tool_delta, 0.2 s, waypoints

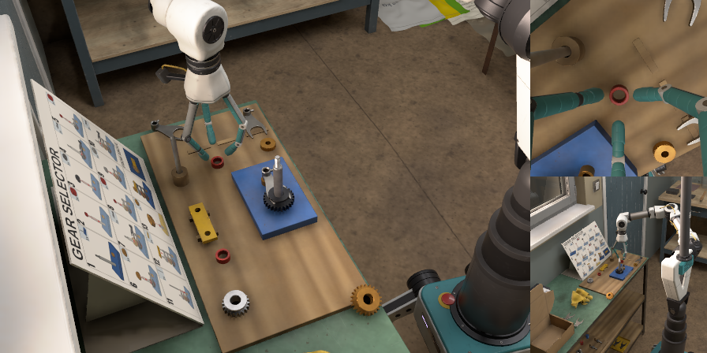R -130 852 875, 0 100 0, 68 0 73, 38, tips 0 -25 200, 22 13 199, -22 12 199. Base. Camera 911, -3 73 68, 100 4 0

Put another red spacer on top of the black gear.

R500501521500500500499t500500500i500500500m500500500 B500500500
